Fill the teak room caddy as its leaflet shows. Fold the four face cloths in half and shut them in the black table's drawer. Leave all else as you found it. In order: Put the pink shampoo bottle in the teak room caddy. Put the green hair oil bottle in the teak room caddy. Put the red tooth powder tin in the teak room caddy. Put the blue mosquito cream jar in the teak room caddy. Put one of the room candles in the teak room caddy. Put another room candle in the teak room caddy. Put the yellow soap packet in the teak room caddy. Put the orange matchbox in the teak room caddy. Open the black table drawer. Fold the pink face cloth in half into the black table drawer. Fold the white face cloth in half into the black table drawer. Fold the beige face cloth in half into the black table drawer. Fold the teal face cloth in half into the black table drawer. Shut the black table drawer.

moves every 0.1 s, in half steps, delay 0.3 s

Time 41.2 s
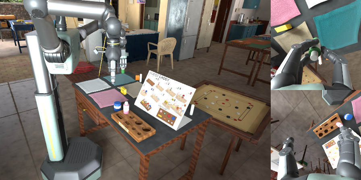C526 R477584465500600500492500600126t500425645i523574647m500574647r477574647e401506451 L475641658501600501484499599026t500521644i523499644m500477647r477495646e417550701

L461496421500534500500
L463494421500534500500
L463496421498532501500
L465496420498532501500
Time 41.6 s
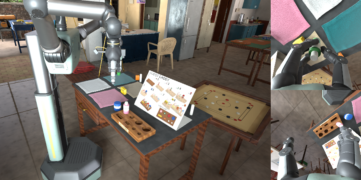C526 R477584465500600500492500600126t500425645i523574647m500574647r477574647e401506451 L466640640500600500509500600026t500521644i523499644m500477647r477495646e422545696

L462496419500534500500
L462496419500534500500e551476441
L465496420498532501500e547476436
L466498426498530501500
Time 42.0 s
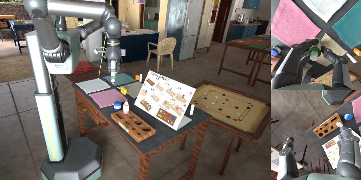C526 R477584465500600500492500600126t500425645i523574647m500574647r477574647e401506451 L458639623500600500534500594026t500521644i523499644m500477647r477495646e432542688

L469498436500528500500
L477498450500522500500
L485498465498514501500
L489500482498508501500
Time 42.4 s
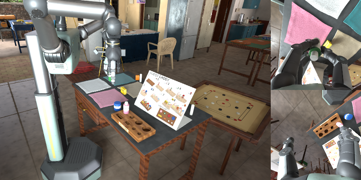C526 R477584464500600500492500600126t500425645i523574647m500574647r477574647e401506451 L451639606500600500555500583026t500521644i523499644m500477647r477495646e442537675

hold
L499498502t500490497m500514495r500502499
hold
hold
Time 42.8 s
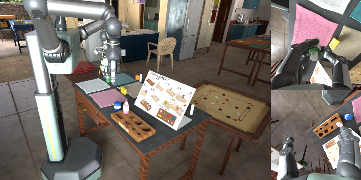C526 R477584464500600500492500600126t500425645i523574647m500574647r477574647e401506451 L448639599500600500563500578026t500521644i523499644m500477647r477495646e448536666

hold
L499498502
L499500504
hold
hold
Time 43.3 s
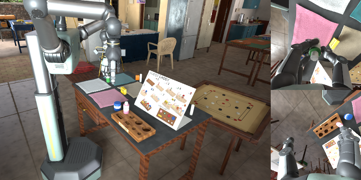C526 R477584464500600500492500600126t500425645i523574647m500574647r477574647e401506451 L448639599500600500563500578026t500521644i523499644m500478647r477495646e447536667

hold
B502498499
B506492496
Lr500501500 B513484492
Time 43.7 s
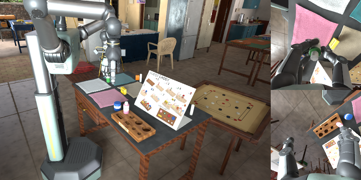C526 R477584465500600500492500600126t500425645i523574647m500574647r477574647e401506451 L448639600500600500563500578026t500521644i523499644m500478647r477495646e447536667

B520475487
B527467483
B532461479
B536456476
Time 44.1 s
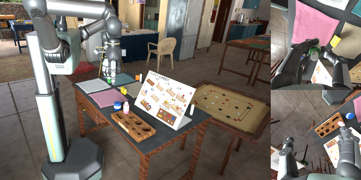C526 R478584460500600500494500600126t500425645i523574647m500574647r477574647e403506448 L452639595500600499564500577026t500521644i523499644m500478647r477495646e451536663

B539452474
B541449474
B542448473
B540449473
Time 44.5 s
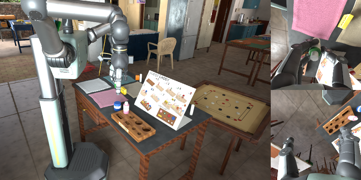C526 R488585435500600500500500600126t500425645i523574647m500574647r477574647e410506430 L471639571500600500569500572026t500521644i523499644m500478647r477495646e472536642

B539451474
B536455476
B532460479
B527467482
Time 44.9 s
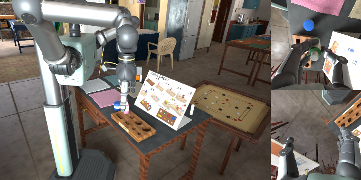C526 R496585403500600500508500600126t500425645i523574647m500574647r477574647e418506406 L490639541500600500575500566026t500521644i523499644m500478647r477495646e497536612

B522474486
B516481490
B509490495
L497498505
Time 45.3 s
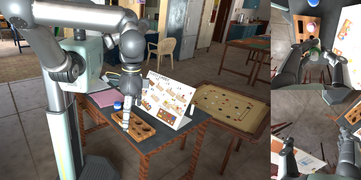C526 R500585378500600501515499599126t500425645i523574647m500574647r477574647e423506383 L503639516500600500579500561026t500521644i523499644m500478647r477495646e518536582

hold
hold
hold
hold
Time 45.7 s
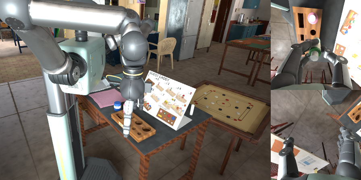C526 R501585374500600501516499599126t500425645i523574647m500574647r477574647e424506380 L506639512500600500580500560026t500521644i523499644m500478647r477495646e520536579

hold
hold
hold
hold
